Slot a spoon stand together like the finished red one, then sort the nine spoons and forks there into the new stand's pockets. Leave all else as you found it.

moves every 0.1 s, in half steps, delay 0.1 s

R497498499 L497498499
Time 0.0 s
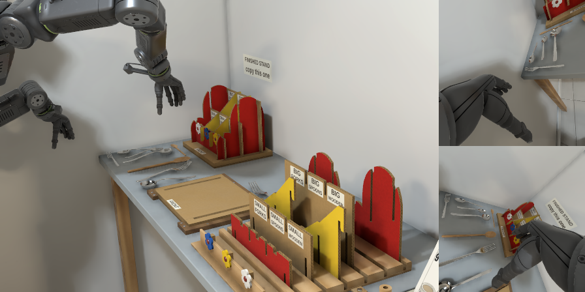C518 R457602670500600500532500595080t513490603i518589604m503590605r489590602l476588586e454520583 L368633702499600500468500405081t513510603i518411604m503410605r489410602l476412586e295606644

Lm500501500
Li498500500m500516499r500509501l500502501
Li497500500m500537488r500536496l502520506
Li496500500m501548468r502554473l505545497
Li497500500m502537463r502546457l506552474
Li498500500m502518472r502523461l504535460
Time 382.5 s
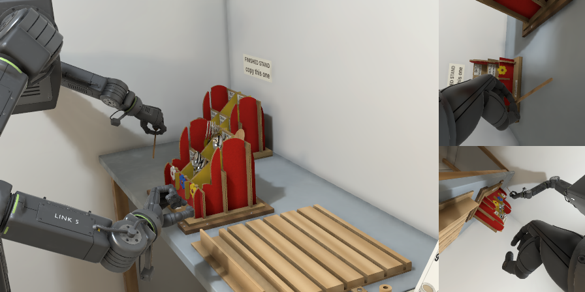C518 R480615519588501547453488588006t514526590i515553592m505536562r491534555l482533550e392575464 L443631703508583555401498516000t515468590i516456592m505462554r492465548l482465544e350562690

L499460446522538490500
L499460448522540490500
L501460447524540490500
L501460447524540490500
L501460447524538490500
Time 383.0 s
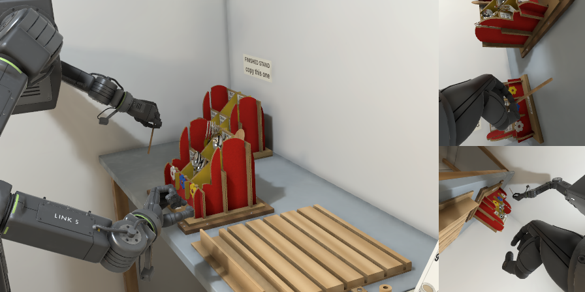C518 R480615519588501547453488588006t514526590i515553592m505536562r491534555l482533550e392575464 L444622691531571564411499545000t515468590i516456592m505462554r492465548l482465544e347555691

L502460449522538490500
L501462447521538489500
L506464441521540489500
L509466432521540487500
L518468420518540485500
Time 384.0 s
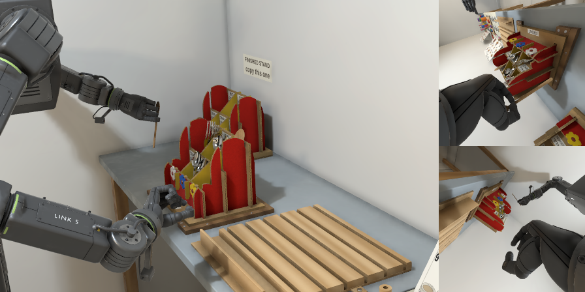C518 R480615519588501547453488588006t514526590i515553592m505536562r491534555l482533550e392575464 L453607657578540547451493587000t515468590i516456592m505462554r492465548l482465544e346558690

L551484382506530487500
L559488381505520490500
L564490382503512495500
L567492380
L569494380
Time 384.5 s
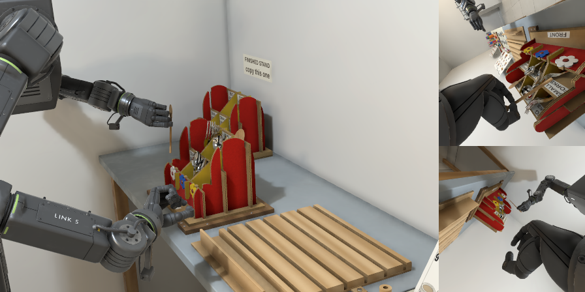C518 R480615519588501547453488588006t514526590i515553592m505536562r491534555l482533550e392575464 L466603630588531535465492594000t515468590i516456592m505462554r492465548l482465544e361575685

L570496382
L568496382
L565496387t500497499i501505497r499499500
L554496404
L541496427
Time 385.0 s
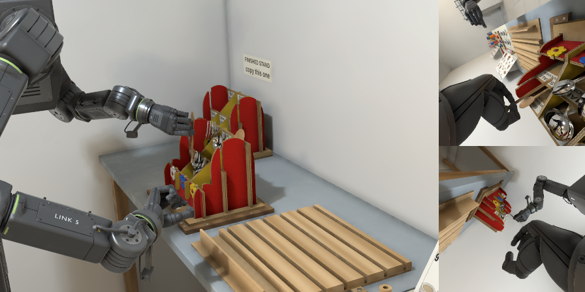C518 R480615519588501547453488588006t514526590i515553592m505536562r491534555l482533550e392575464 L480603607588531534466492594000t515468590i516456592m505462554r492465548l482465544e384593668

L523498456
hold
hold
hold
hold
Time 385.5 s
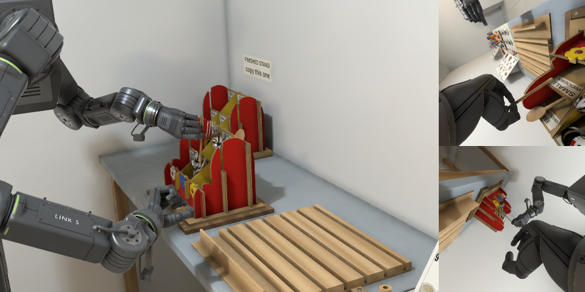C518 R480615519588501547453488588006t514526590i515553592m505536562r491534555l482533550e392575464 L486602597588532534467492594000t515469590i516456592m505462554r491464549l482465544e392597660

hold
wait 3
L497500505
hold
hold
hold
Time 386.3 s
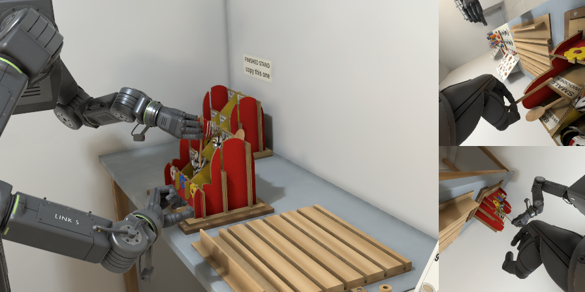C518 R480615519588501547453488588006t514526590i515553592m505536562r491534555l482533550e392575464 L486602598588532534467492594000t515469590i516456592m505462554r491464549l482465544e392597660

L502504506499490503500
L508514510499482503500
L504536513499480503500
L496560514499484503500
L486580515501490502500
L482590515e458512489
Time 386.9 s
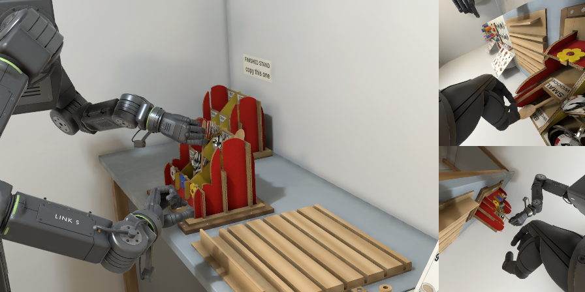C518 R480615519588501547453488588006t514526590i515553592m505536562r491534555l482533550e392575464 L487606599584534542458493591000t515469590i516456592m505462554r491464549l482465544e389600655

L479590513
L479584511
L484568508
L489552504t500497499i501503498
L494530502t500499499i500501499
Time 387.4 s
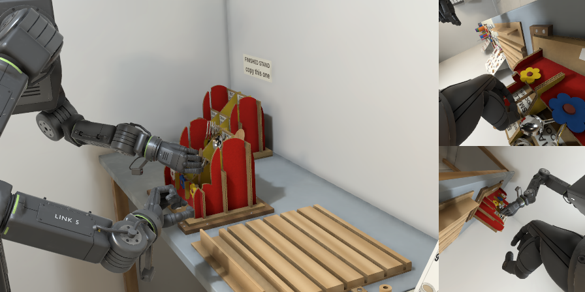C518 R480615519588501547453488588006t514526590i515553592m505536562r491534555l482533550e392575464 L483627602583534544455492589000t515469590i516456592m505462554r491464549l482465544e381603652

L496514501t500501500i500499500
Lt500502500
Lt500503500i500498500
Lt500505500i499493500m500500502r500500501l500500501
Li499492500m500501503
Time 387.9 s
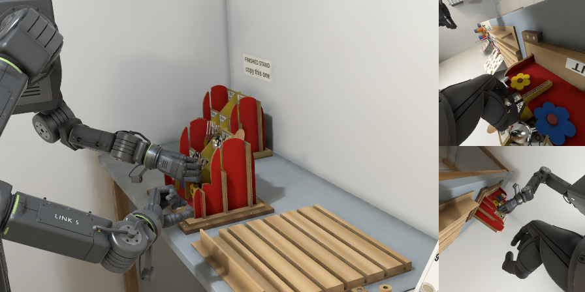C518 R480615519588501547453488588006t514526590i515553592m505536562r491534555l482533550e392575464 L482631602583534544456492589000t515470590i516455592m505462554r491464549l482465544e379603651

Li499494500m500500505r501502503l501502503
Lt500501500m500500505r501502503l501502503
Lm500500505r500501502l500501503
Lm500500502r500500502l500500502
Lm500500502r500500502
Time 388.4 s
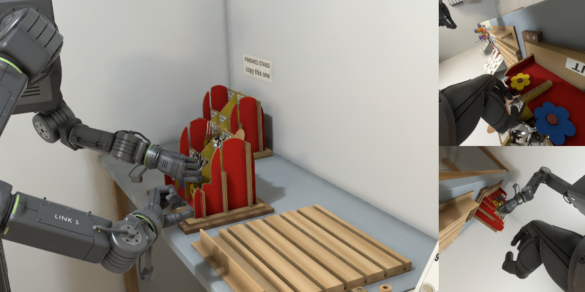C518 R480615519588501547453488588006t514526590i515553592m505536562r491534555l482533550e392575464 L482631602583534544456492589007t515474590i515447592m505463560r492466552l482467547e379603651

Ll500500501
Lr500500502l500500501
Lm500500501l500500501
hold
L496498499r500500501
L475490489
L453478478
L432454468
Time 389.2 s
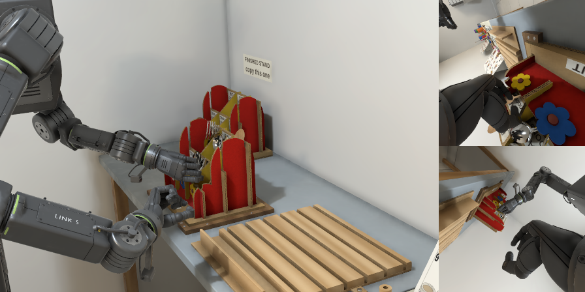C518 R480615519588501547453488588006t514526590i515553592m505536562r491534555l482533550e392575464 L481630602583534544455492589007t515474590i515447592m505463562r492466555l482467550e378603650

L420432468t500503500i500497500
L408422476t499509500i499491500
L402422491t498513501i498486500
L396426505t498517503i498483503
L398434517t499513506i499487506
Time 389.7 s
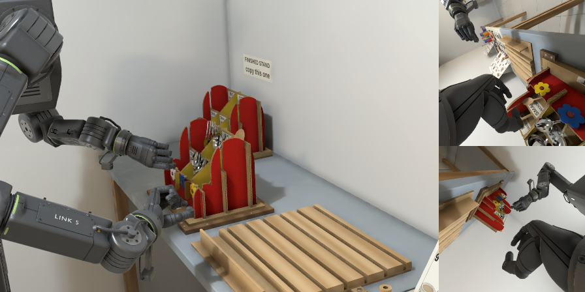C518 R480615519588501547453488588006t514526590i515553592m505536562r491534555l482533550e393575464 L466619596583534544456492589014t514479590i514442592m505463562r492466555l482467550e367603652

L412446519t500510505i500492505e439472533
L434460516t500505503i500495503e454476526
L461476511t500503502
Li500499501
hold
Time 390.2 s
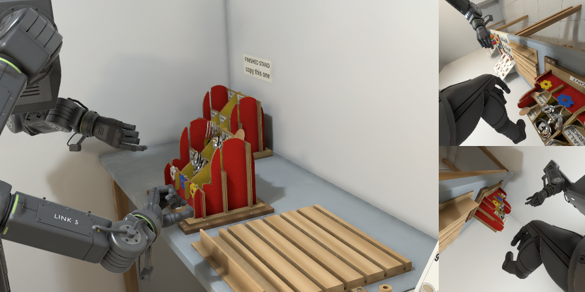C518 R480615519588501547453488588006t514526590i515553592m505536562r491534555l482533550e393575464 L446606598583534544456492589040t513496597i513425598m505463562r492466555l482467550e355597658

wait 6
L500500500
hold
L500500500
hold
hold
Lt500501500i500499501m500500501
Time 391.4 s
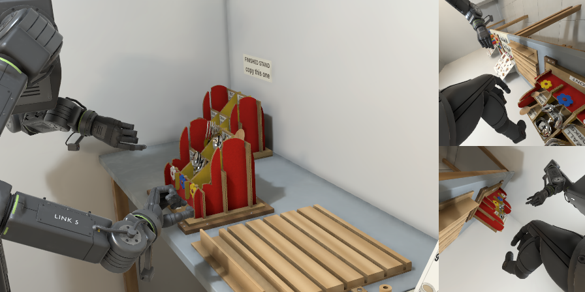C518 R480615519588501547453488588006t514526590i515553592m505536562r491534555l482533550e392575464 L446606598583534544456492589040t513497598i513425598m505463562r492466555l482467550e354597658

Lt500503503i501496504m499500510
Lt501508506i504491506m499488529
Lt500511506i504489505m499469540
Lt502510503i505491502m501451533
Lt500505500i504496500m501462516
Lt499503499m501473502
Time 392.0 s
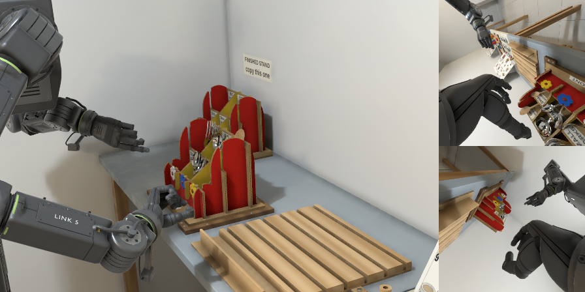C518 R480615519588501547453488588006t514526590i515553592m505536562r491534555l482533550e392575464 L446606598583534544456492589071t513508604i517412604m504437603r492466555l482467550e354597658

hold
hold
Lm500498500
hold
Lt500494501i500504501m500503500
L501502504496498501500t500490501i500508501m500505500
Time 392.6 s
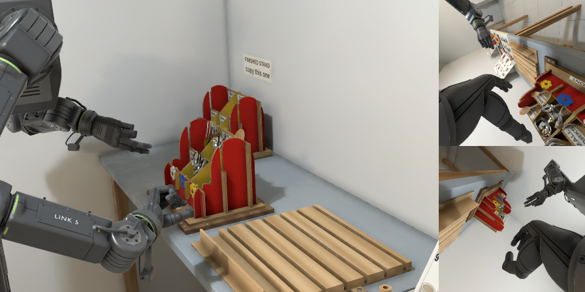C518 R480615519588501547453488588006t514526590i515553592m505536562r491534555l482533550e392575464 L446606598583534544456492589081t512511603i520411604m505411605r492466555l482467550e354597658

L504504507492494503500t500490501m500505500
L508508512487490504500t500492500i500506500m500506500
L511510515485486505500t500493500i500505500m500506500
L514512516483484506500t500493500i500505500m500505500
L515512518481484506500t500493500i500505500m500505500
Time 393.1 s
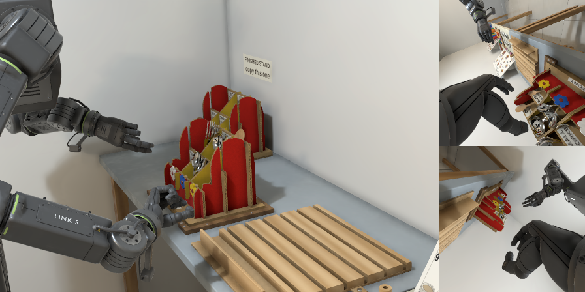C518 R480615519588501547453488588006t514526590i515553592m505536562r491534555l482533550e392575464 L447607600580539546451497587066t512498604i520421605m505418605r492466555l482467550e354598657

L515512518479482507500t500494500i500505500m500505500
L515512518479482507500t500494500i500505500m500505500
L515512518481482506500t500495500i500505500m500505500
L515512520480484504500t500495500i500505500m500505500
L515512520480484504500i500505500m500505500
